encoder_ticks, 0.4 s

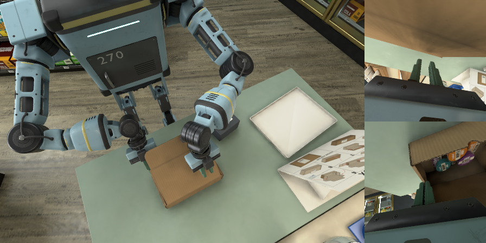R joints 76 26 -98 109 -156 77 93, 473 -55 907, 64 7 -76, -5 100 4, 2. L joints 72 25 -70 86 -134 86 66, 563 138 937, 36 6 -93, -18 98 0, 20. Torso joints 511. Base. Camera 730 31 1703, -46 11 -88, 35 93 -7
2914,2340,939,3290,269,2928,3106,2,2864,2327,1247,3024,518,3027,2798,20,511,0,0,2048

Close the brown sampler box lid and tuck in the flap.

2914,2337,939,3282,282,2930,3102,0,2878,2146,1230,2698,546,2936,2678,20,511,0,0,2048
